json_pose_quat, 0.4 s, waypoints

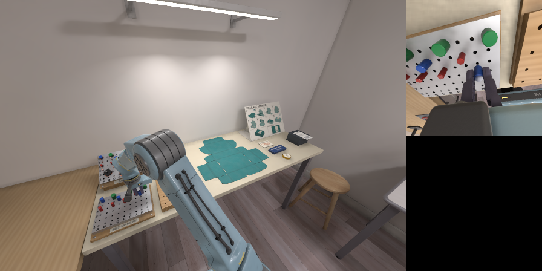R 548 256 41, 1 0 -100, 0 -100 0, 14. Camera 22 147 610, 79 -36 -50, -42 -91 0
{"arm": {"position": [0.548, 0.256, 0.041], "rotation": [0.001, 1.000, 0.002, 0.003], "gripper": 0.014}}

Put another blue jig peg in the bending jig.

{"arm": {"position": [0.549, 0.257, 0.027], "rotation": [0.001, 1.000, -0.002, 0.002], "gripper": 0.000}}
